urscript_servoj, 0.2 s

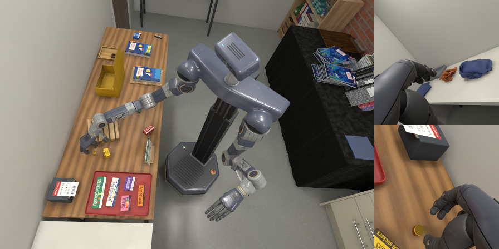R joints 50 45 -43 49 37 -49 -12, 602 -464 69, -1 1 -100, 99 -17 -1, 34, tips 15 22 124, 24 71 125, 6 71 125, -10 41 65, -21 39 59. L joints 29 8 17 127 54 -85 -39, 439 298 329, 56 -14 -82, -79 20 -57, 96, tips 15 12 123, 21 -106 124, 4 -106 125, -13 -107 122, -28 -104 102. Torso joints 667. Base. Camera 745 200 1322, -48 -24 -85, -64 75 14
servoj([0.8710, 0.7874, -0.7573, 0.8476, 0.6402, -0.8625, -0.2079]) # right
rq_move(165) # right
set_thumb([0.015, 0.022, 0.124]) # right
set_index([0.024, 0.071, 0.125]) # right
set_middle([0.006, 0.071, 0.125]) # right
set_ring([-0.010, 0.041, 0.065]) # right
set_little([-0.021, 0.039, 0.059]) # right
servoj([0.5066, 0.1472, 0.2923, 2.2212, 0.9451, -1.4760, -0.6768]) # left
rq_move(0) # left
set_thumb([0.015, 0.012, 0.123]) # left
set_index([0.021, -0.106, 0.124]) # left
set_middle([0.004, -0.106, 0.125]) # left
set_ring([-0.013, -0.107, 0.122]) # left
set_little([-0.028, -0.104, 0.102]) # left
set_torso([0.667])
set_base([0.000, 0.000, 0.0000])

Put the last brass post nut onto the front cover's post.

servoj([0.8583, 0.7821, -0.7522, 0.8033, 0.6512, -0.8233, -0.2313]) # right
rq_move(164) # right
set_ring([-0.010, 0.041, 0.066]) # right
